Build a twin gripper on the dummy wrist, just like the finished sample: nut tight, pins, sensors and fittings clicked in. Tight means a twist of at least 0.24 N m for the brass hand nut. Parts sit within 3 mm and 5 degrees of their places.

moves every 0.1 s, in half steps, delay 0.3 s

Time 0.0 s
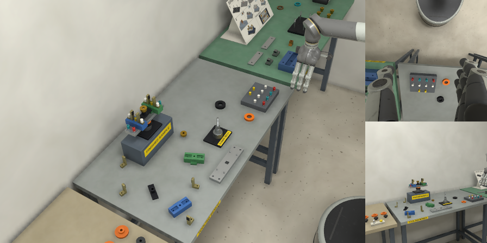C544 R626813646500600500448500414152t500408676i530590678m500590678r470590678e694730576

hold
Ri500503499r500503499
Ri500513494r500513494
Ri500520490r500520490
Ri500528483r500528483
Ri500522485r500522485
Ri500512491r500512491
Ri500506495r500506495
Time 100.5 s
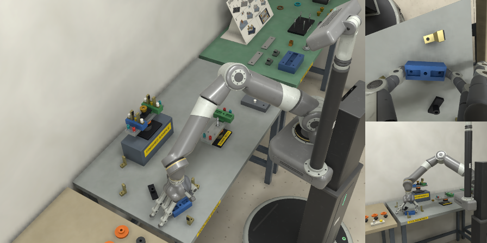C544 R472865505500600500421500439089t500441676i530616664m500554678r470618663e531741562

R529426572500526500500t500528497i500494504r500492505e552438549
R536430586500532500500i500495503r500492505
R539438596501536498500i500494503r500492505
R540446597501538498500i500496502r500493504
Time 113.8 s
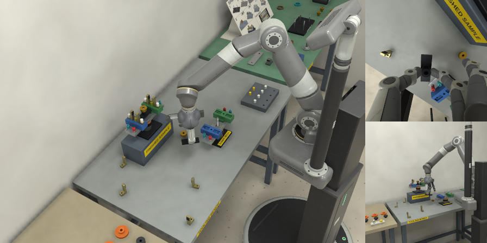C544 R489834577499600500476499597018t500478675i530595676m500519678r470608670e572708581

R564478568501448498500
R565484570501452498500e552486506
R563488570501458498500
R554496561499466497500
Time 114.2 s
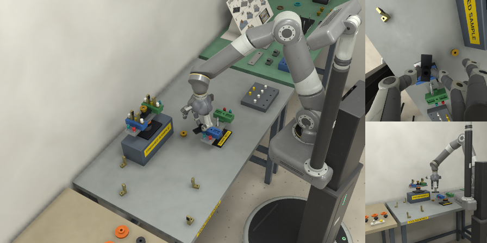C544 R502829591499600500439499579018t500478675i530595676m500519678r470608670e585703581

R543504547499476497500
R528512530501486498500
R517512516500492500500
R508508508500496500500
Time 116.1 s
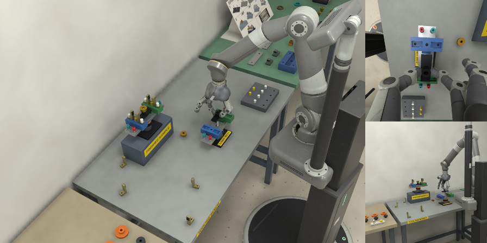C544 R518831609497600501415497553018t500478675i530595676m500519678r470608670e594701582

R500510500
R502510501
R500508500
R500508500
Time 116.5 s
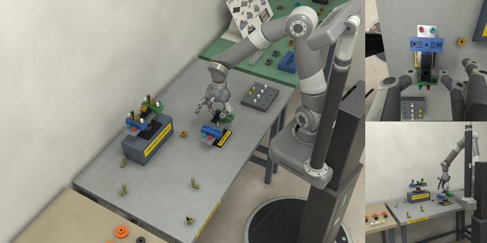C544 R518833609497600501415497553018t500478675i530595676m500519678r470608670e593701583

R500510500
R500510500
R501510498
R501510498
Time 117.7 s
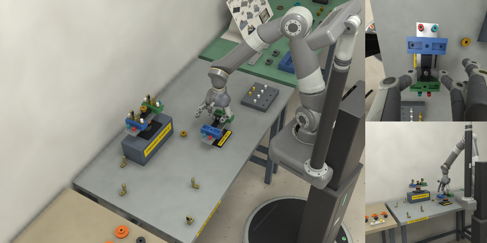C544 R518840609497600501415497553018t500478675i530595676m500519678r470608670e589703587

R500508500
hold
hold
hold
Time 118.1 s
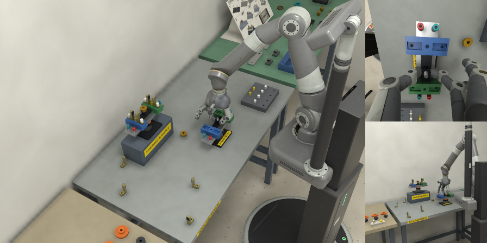C544 R518842609497600501415497553018t500478675i530595676m500519678r470608670e588704588

Rt500509497m500484494
Rt500500499m500499500
Rt500498500m500501500
Rt500497500m500502500
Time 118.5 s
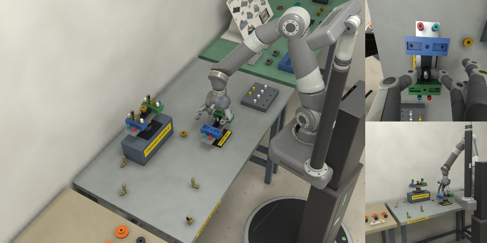C544 R518843609497600501415497553018t500478675i530595676m500519678r470608670e588704589

Rt500497500m500503499
Rt500495500i500508496m500505499r500505497
Ri500519490m500505500r500509494
Ri500520488
Ri500516489r500506495
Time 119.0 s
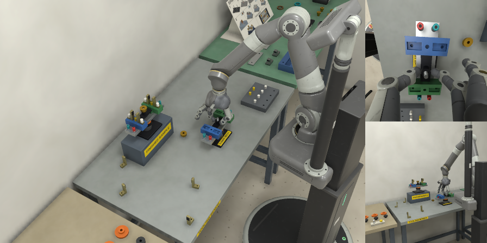C544 R518843609497600501415497553025t500474675i530595676m500522678r470608670e588704589

Ri500510492r500509493
Ri500509493r500508493
Ri500506495r500507494
hold
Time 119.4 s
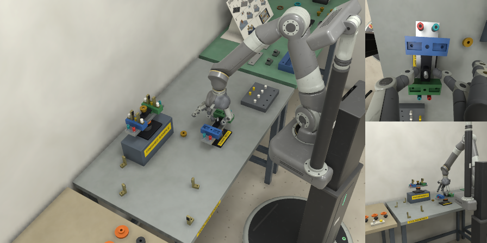C544 R518843609497600501415497553032t500471675i530615665m500526678r470616665e588704589

Ri500501499
R500494500i500503497
R502480501
R498462499500496500500t500495500m500505500
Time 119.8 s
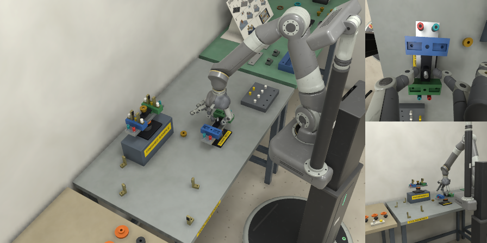C544 R518843609497600501415497553033t500471675i530622659m500527678r470625657e588704589

R494450499500486500500
R477452503499472497500
R454458506499456497500m500502500
R437476509499442497500
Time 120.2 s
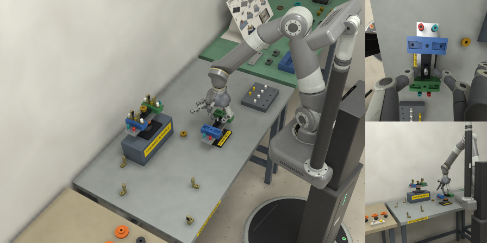C544 R518837609496600501414496551037t500469675i530622659m500529678r470625657e592702585

R433500508501434498500
R435520508500432500500
R438530507500430500500
R443536505500430500500
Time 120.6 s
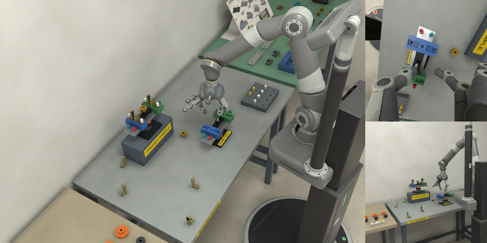C544 R509829610498600500402498522042t500466675i530622659m500532678r470625657e589704588

R447540505502430501500e455548552
R447542505502430501500e457550549
R449546506502430501500e455552543
R450550504502430501500
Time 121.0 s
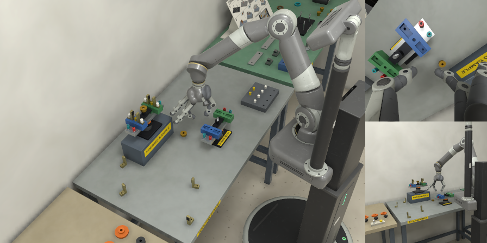C544 R496835611499600499405499469043t500466675i530622659m500532678r470625657e578713601

R454554506502434501500
R461554505502444501500
R468550503501456503500
R477542503501468503500
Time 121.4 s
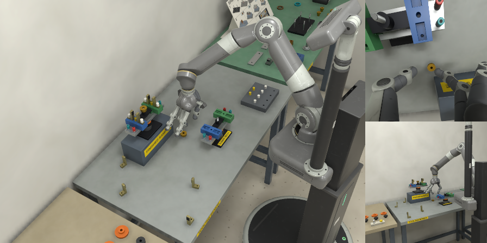C544 R483847613500600499440500420043t500466675i530622659m500532678r470625657e565728613

R488530503502480501500
R496516500502492501500
R498504499501498503500
R500500500
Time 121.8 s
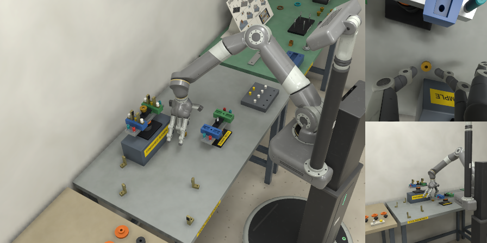C544 R477858614501600500468500405043t500466675i530622659m500532678r470625657e559736616

R500500500
hold
hold
hold
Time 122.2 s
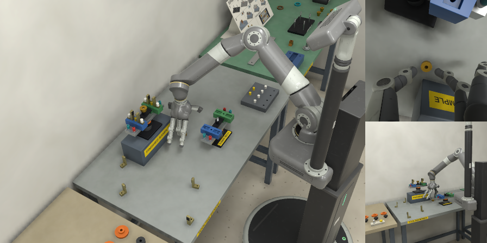C544 R476859614500600500470500405043t500466675i530622659m500532678r470625657e559736616

hold
R500508500
R500516500
R500528500
R500532500t500503500i500502498m500496500
R500528500t500504500m500495500
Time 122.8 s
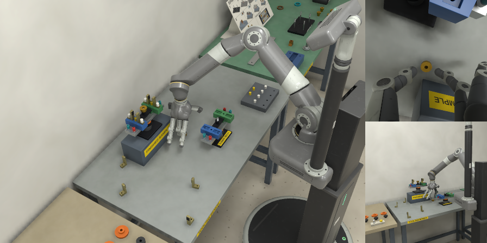C544 R476860614500600500470500405043t500466675i530622659m500532678r470625657e558737616

R500518500
R500508500t500504500m500495500
Rt500504500m500495500
Rm500495500
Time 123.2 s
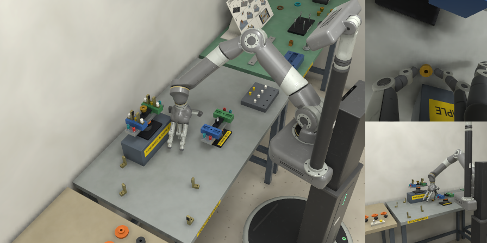C544 R476867614500600500470500405037t500468675i530622660m500528678r470625657e556740617

Rt500502500m500496499r500499500
Rt500509498i500500499m500485495r500496504
Rt500516495i500496503m500475490r500493506
Rt500518494i500493505m500472488r500492506
Rt500519493i500494504m500471488r500490508
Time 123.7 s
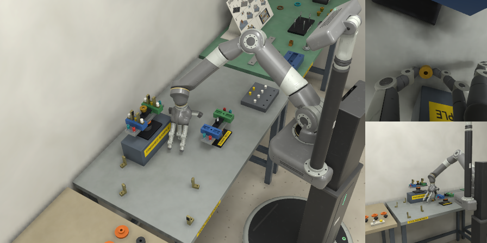C544 R476867614500600500470500405031t500471676i530621660m500525678r470624658e556740617

R500496500t500519493i500496503m500471488r500493505
R500484500t500520493m500470488r500497502
R501466498i500501499m500470487r500499501
R501444498
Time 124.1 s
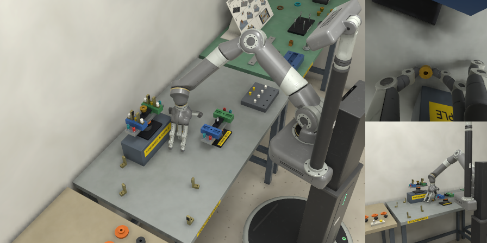C544 R476867614500600500470500405028t500472675i530608670m500523678r470611668e556740617

R502430501
R509430500500492500500
R521440498498482499500e534468498
R540442498499468497500e548464501
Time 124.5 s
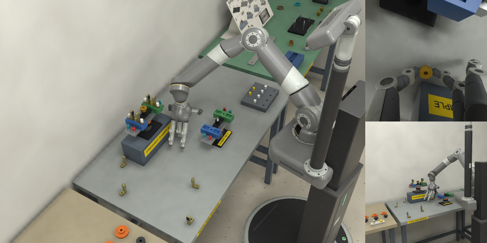C544 R476858614499600500470500405028t500473675i530605672m500524678r470608670e560734615

R557440495501454498500e561456496
R567440492500444500500
R569446491500438500500
R573452493501436498500
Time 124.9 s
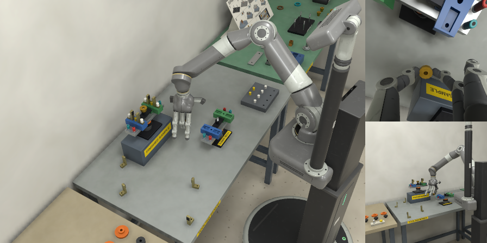C544 R482844613500600500489500401028t500473675i530603673m500524678r470609670e571725614

R573458493499436497500
R578464491498438499500
R580474492498442499500
R575490494499452497500
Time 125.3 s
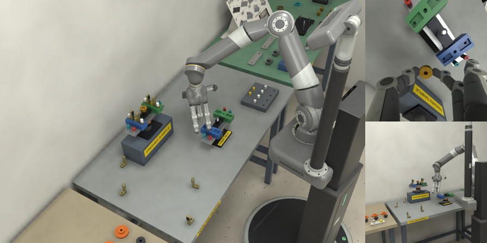C544 R498833611499600501535501406028t500473675i530603673m500524678r470609670e588715611

R562504494499464497500e546488494
R539514495498478499500e526498505
R519518497498488499500e509504510
R507514499
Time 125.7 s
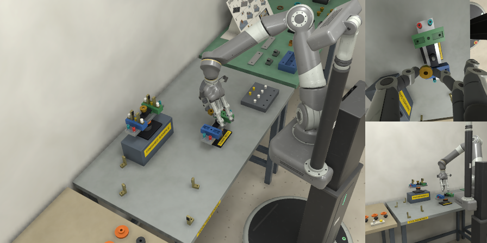C544 R515828609499600500569501428028t500473675i530603673m500524678r470609670e602709607

hold
hold
R500498500
hold
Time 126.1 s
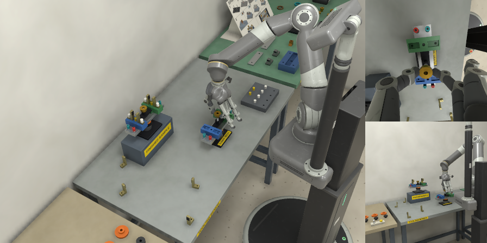C544 R519832609499600499575500434028t500473675i530603673m500524678r470609670e603710608

hold
hold
R500500500503500499500
R500504500503500497500
R500506500503500497500
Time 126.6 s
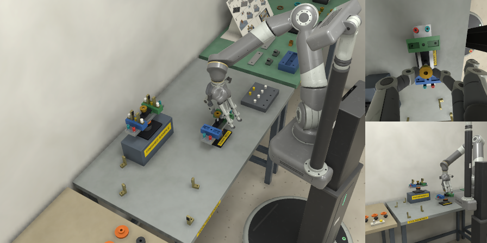C544 R519831609500600499575500434028t500473675i530603673m500524678r470609670e603710608

R500506500
R500506500
R500508500
R500508500
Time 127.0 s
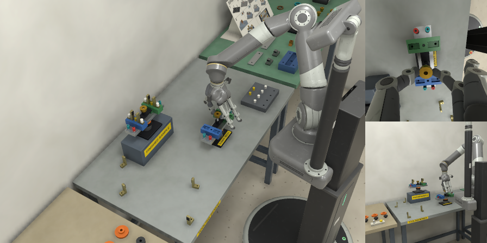C544 R519833609501600502575500434028t500473675i530603673m500524678r470609670e601710608

R500508500
R500510500
R500510500
R500508500
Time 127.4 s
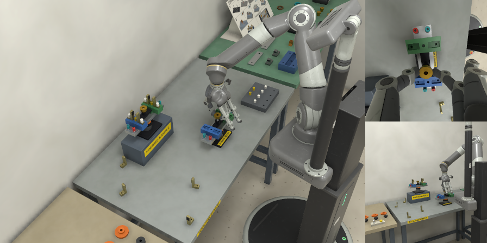C544 R518834609501600502575500434028t500473675i530603673m500524678r470609670e600711609

R500508500
R500506500
R500500500
hold
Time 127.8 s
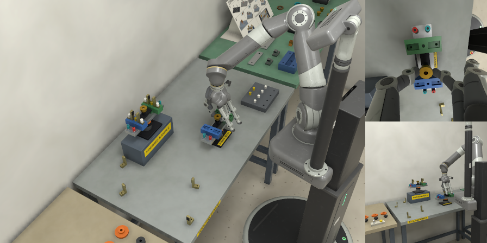C544 R519837609501600502575500434028t500473675i530603673m500524678r470609670e599711610

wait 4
R500500500500534500500
R500500500502570501500t500517494i500505497m500473490r500499501
R500500500502590501500t500515495m500476491
R500500500501602503500t500514495m500478492
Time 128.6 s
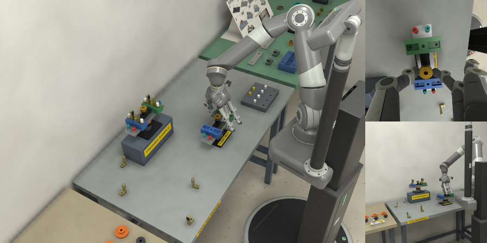C544 R519836609501600501568500426028t500473675i530603673m500524678r470609670e599711609

R500500500501606503500t500513496m500480493
R500500500502606501500t500512496m500481493
R500500500502606501500m500481494
R500500500501608503500t500512496m500482494
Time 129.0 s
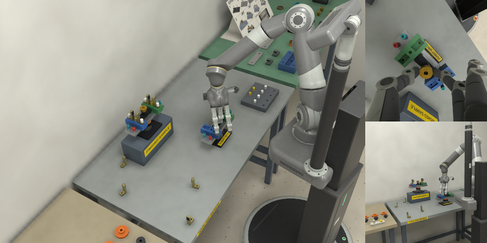C544 R519836609501600501509501400028t500473675i530608671m500524678r470606671e597708603

R502500501501606503500
R502500501502604501500
R500502500502602501500
R500500500502602501500e491496485
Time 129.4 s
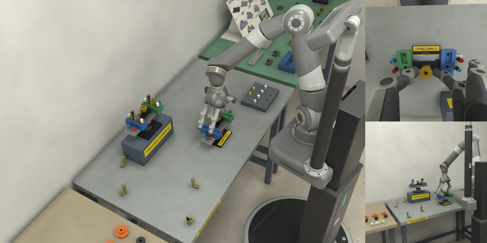C544 R518836609501600501426501433028t500473675i530608670m500524678r470606672e593705594

R502500501502602501500
R502502501502602501500
R501500498502602501500
R501500498501600503500
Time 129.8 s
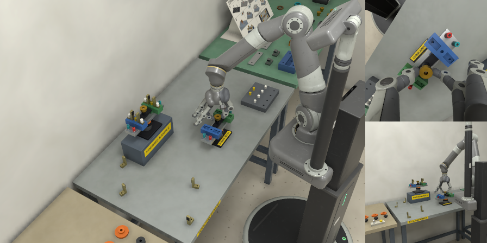C544 R518837609501600502400501506028t500473675i530608670m500524678r470606672e591704590

R502502501501602503500
R501500498499602502500
R501500498500602500500
R500500500502602501500
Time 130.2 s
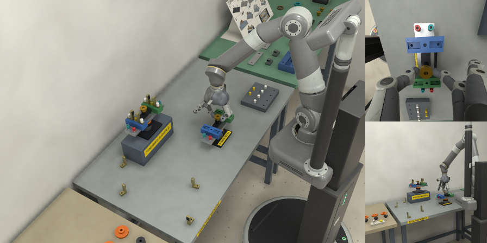C544 R518837609501600502427499568028t500473675i530608670m500524678r470606672e590703586

R501500498502602501500
R501500498501602503500
R500502500501602503500
R500500500502600501500e496500494
